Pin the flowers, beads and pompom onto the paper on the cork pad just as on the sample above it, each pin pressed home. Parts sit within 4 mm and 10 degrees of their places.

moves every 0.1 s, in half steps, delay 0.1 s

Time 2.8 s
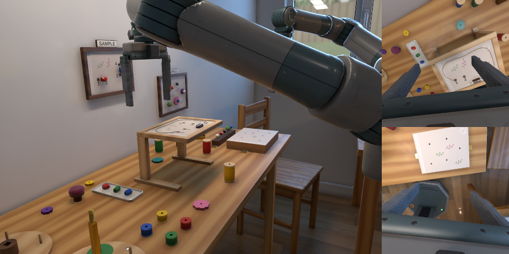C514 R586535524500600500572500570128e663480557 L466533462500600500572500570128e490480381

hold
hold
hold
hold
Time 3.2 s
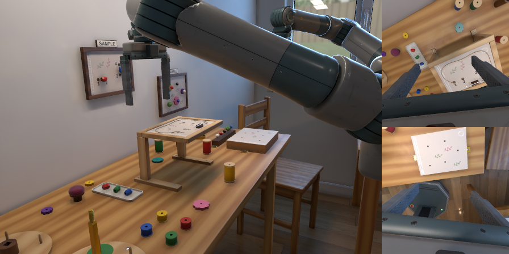C514 R586535526500600500572500569128e663480560 L466533465500600500572500570128e489480384

hold
hold
hold
hold
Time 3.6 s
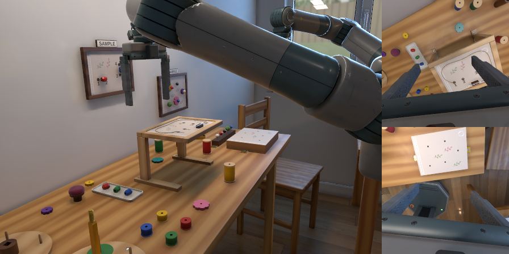C514 R585535527500600500572500569128e663480560 L465533465500600500572500570128e489480384

R526498500 L487510483500498500460
R550498504 L465522466500494500460
R587498510 L440542444500490500460
R613496514 L423552427500486500460
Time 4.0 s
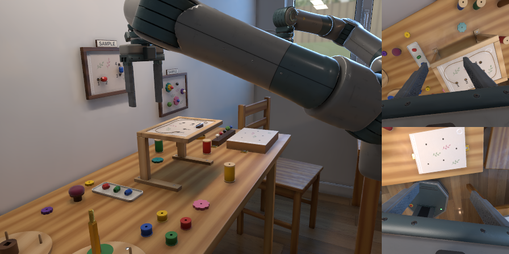C514 R589535527500600500572500569128e665481560 L463535462500600500571500571087e489481383

R634496516e627526507 L410562416500484500466e482544449
R642496516e636530500 L405566411500484502500e484544451
R645498516e640534494 L401568409500484502500e487542455
R647498515e639542488 L401568407500484502500e487544461
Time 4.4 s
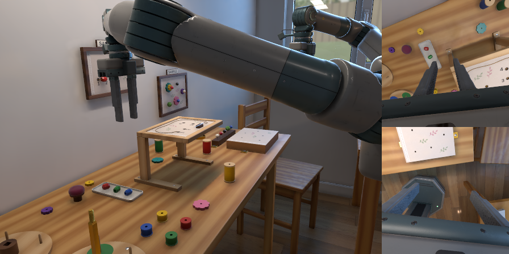C514 R609535530499600500572500569128e683484561 L449545450501600500565500576040e486488375

R644498516 L399568407500484502500e488544467
R635498514 L401568407500484502500e488544473
R613498512 L401568407500484502500e488544479
R589498508 L399568407500484502500e487544491
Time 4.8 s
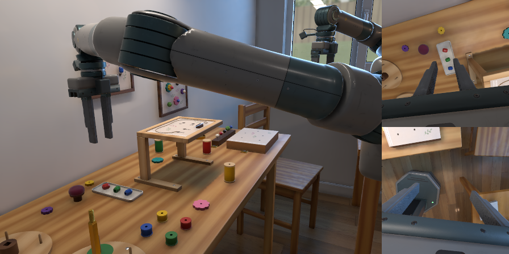C514 R631535532499600500572501569128e706491559 L433556436501600500558500581040e484495368

R555498506 L399570409500484502500e486546501
L399570407498482502500e489544511
L401568409498482502500e489542521
R504498500 L407566412500484502500
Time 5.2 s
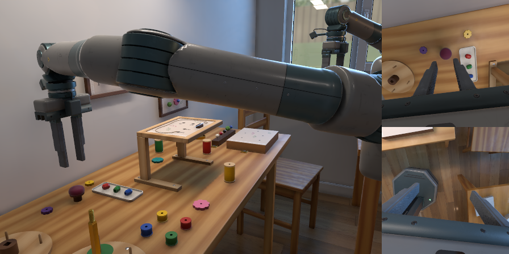C514 R639535533500600500572500569128e716496557 L417567422501600500550500586040e483502367

L427560431500488502500
L448550452500492502500
L474534474
L489516489
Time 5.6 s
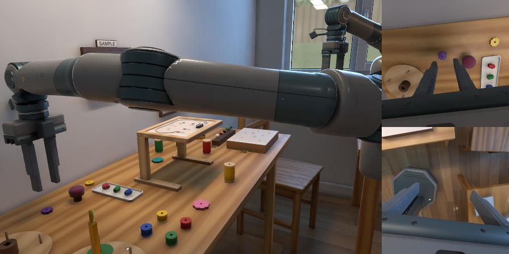C514 R639534533500600500572500569128e716496557 L405577411501600500545499590040e481508371

hold
hold
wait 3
R504498498 L504496500
hold
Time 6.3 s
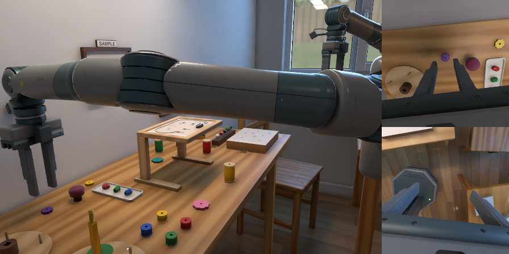C514 R640535533500600500572500569128e716496557 L404578410500600500544500590040e481510372

hold
L504496500
hold
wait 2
L502516498500502500500
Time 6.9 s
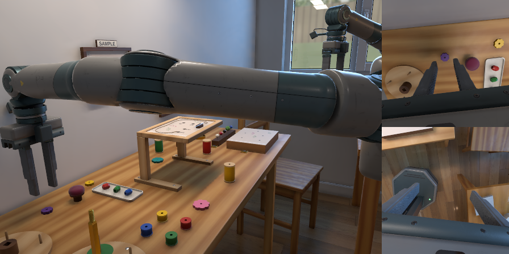C514 R640534533500600500572500569128e716496557 L405578410500600500544500590040e481509371

L502534498500506500500
L500558498500508500500
L500568498500508500500
L500566500
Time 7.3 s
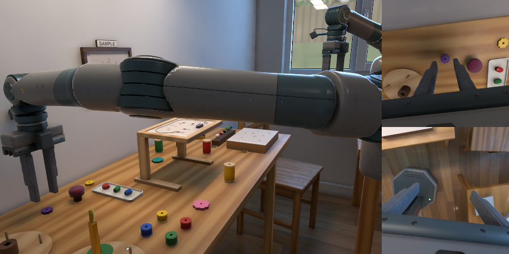C514 R640534533500600500572500569128e716496557 L404584410500600500547500588040e480512371

L502554500500504502500
L502534500
hold
hold
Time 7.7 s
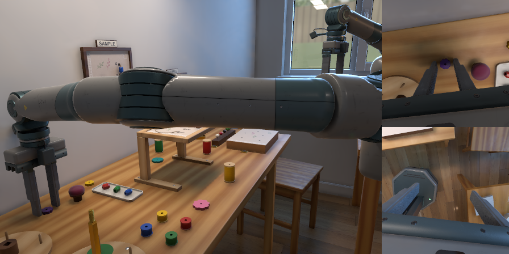C514 R640534533500600500572500569128e716496557 L404592410500600500548500587040e480516371

hold
hold
L502498500500500500474
hold
hold
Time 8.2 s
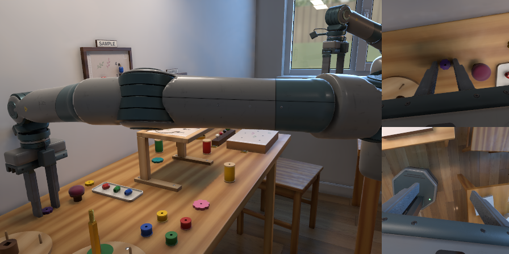C514 R640534533500600500572500569128e716496557 L404593410500600500549500587038e480517371

hold
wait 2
L504472502
L510444505e502472502
L528412520500498500500e507450491
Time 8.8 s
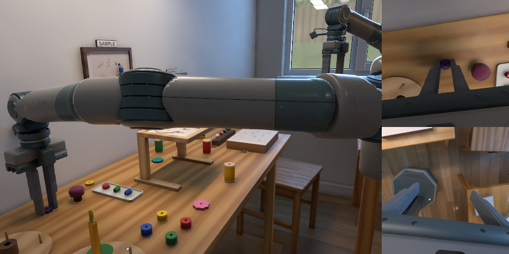C514 R640534533500600500572500569128e716496557 L404592410500600500549500587025e480517371

L549394535500496500500e507440485
L570392555e511440479
L585398568500494498500e513440485
L596410579500494498500
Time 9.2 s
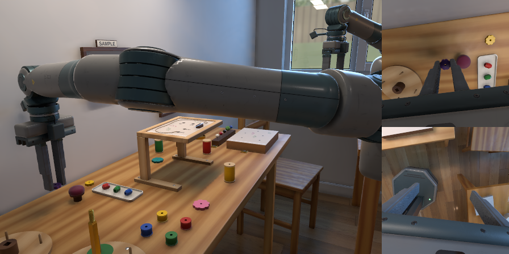C514 R640534533500600500572500569128e716496556 L411576416499600500547501588025e481508368

L604418585500492498500
L607422589
L609424590500494498500
L609426590502494498500e510456523
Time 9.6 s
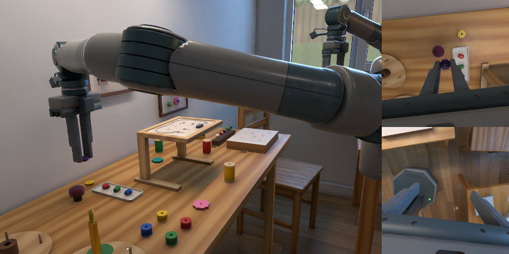C514 R640534533500600500572500569128e716496557 L426563429499600499544501590025e483500366

L609426590502492498500e510452531
L609430590502492498500e511452539
L611436592500492498500e511454547
L613450594500492500500e510460553
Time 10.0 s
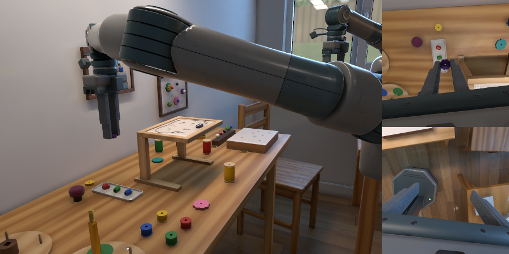C514 R640534533500600500572500569128e716496557 L443552444500600500540500592025e485493369

L617464598500494500500e510464559
L619480600500494500500e511468565
L619490600502492498500e511472571
L619496600502492498500e513472575
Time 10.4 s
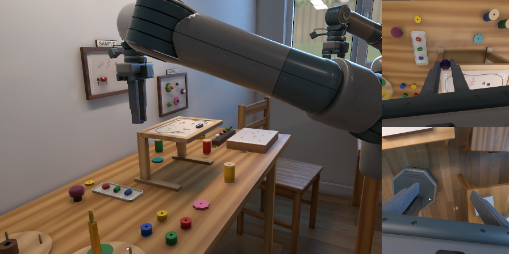C514 R640534533500600500572500569128e716496557 L461547459499600499537501593025e487487377

R502498498 L619498600502492498500
L621498600500492498500
L621498600500492498500
L621500600500492500500e527478598
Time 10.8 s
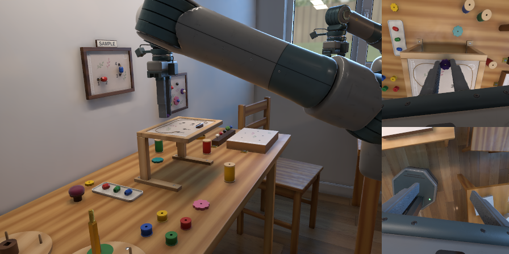C514 R640534533500600500572500569128e716496557 L479547475500600499532501595025e489482389

L619502600502492500500e531478600
L619506600502492500500e536480604
L619510600502492498500e540484605
L617516598
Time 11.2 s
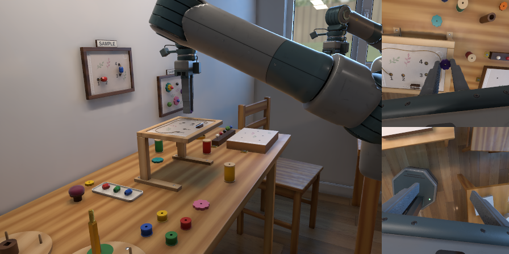C514 R640534533500600500572500569128e716496556 L498547491499600499528501596025e493478404

L617522598502492500500
L615528596502492500500
L615532598502492500500e556506614
L615534596502492500500e562510614
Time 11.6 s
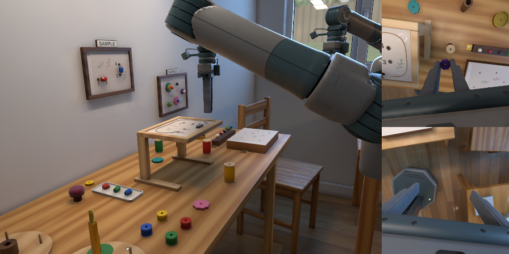C514 R640535533500600500572500569128e716496556 L516551507500600499524501597025e500477421

L615536596502494500500e568512613
L615538596502492500500e572520613
L615538596e578524611
L615538596502492500500e584530610
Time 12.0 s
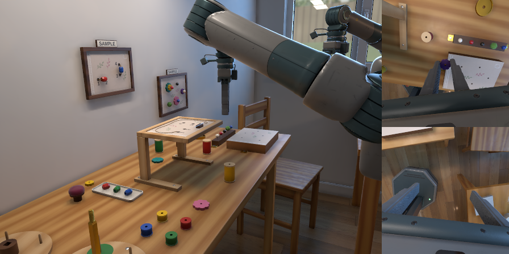C514 R640535533500600500572500569128e716496556 L534557523500600499520501598025e511478439

L615538594502492500500e590534608
L615536594502492500500e596540605
L613538594502492500500e604544603
L613538594502494500500e609552598
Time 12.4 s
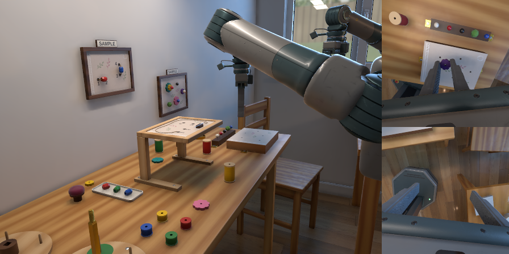C514 R640535533500600500572500569128e716496557 L549562536500600499516501599025e524483456

L607540589502494500500e609556590
L585542570502494500500e589554572
L557542546e564546552
L530532524
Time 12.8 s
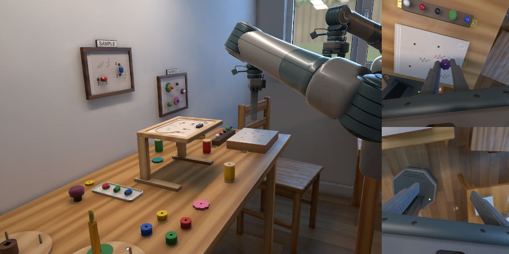C514 R640535534500600500572500569128e716496557 L567570552500600499513501599025e541490470

hold
hold
hold
hold
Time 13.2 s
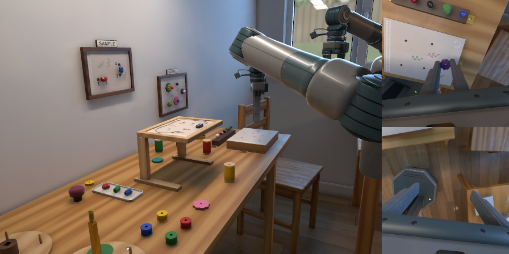C514 R640534533500600500572500569128e716495557 L570573554500600500512500599025e544494473

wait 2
L500498494
L498498494
L498498494
hold
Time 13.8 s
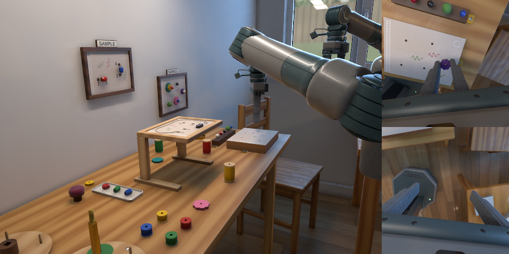C514 R640535533500600500572500569128e716496557 L570573554500600500512500599025e544494473

hold
hold
L506514496
L512530495
L516544495
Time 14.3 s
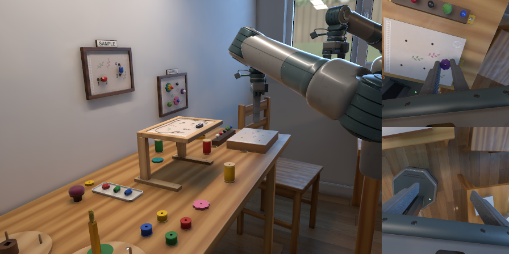C514 R640534533500600500572500569128e716496557 L570574554500600500512500599025e544494473

L514548495
L510544495
L506536496
L502522498
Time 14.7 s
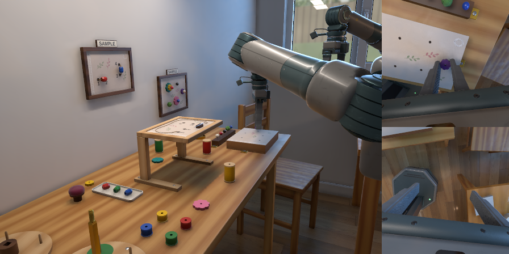C514 R640535533500600500572500569128e716496557 L572582553500600500512500599025e544497474

hold
hold
hold
hold
L500498496500500500510
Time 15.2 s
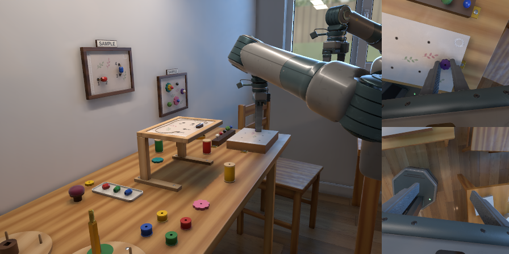C514 R640535533500600500572500569128e716496557 L572584554500600500512500599025e544499475

hold
hold
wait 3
L494476494500502500500
L483454487500504500500e493474488
